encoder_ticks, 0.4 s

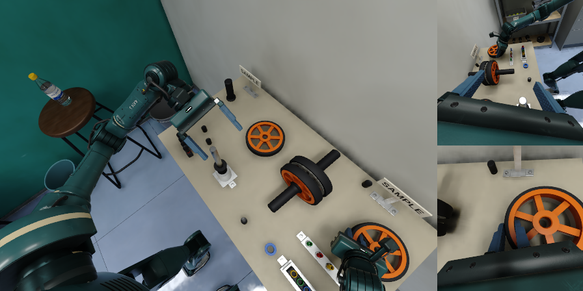R joints 47 35 -54 86 -139 60 24, 618 -183 30, 58 18 -79, 30 -95 0, 20. L joints 50 52 -21 101 -68 86 -66, 461 197 298, 10 -83 -55, -93 11 -35, 104. Torso joints 378. Base. Camera 379 -30 748, 14 43 -89, 79 -59 -16
2584,2445,1438,3022,468,2726,2322,20,2612,2636,1805,3201,1278,3031,1297,104,378,0,0,2048

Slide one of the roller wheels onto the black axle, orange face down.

2641,2444,1487,3071,589,2824,2337,0,2518,2607,1885,3157,1346,2954,1201,50,379,0,0,2048
